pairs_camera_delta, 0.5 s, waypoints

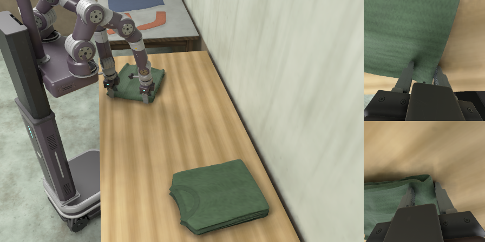R -193 -130 1838, -1 64 77, -22 75 -63, 46. L -389 -164 1865, -2 64 77, -22 75 -62, 46. Base. Camera 1955, 4 -75 -67

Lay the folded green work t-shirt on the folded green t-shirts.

R: position x=-2 y=+5 z=-6 rotation rx=+0.1 ry=+0.2 rz=+0.1 grip=-14 | L: position x=-2 y=+4 z=-6 rotation rx=-0.2 ry=+0.0 rz=+0.0 grip=-13
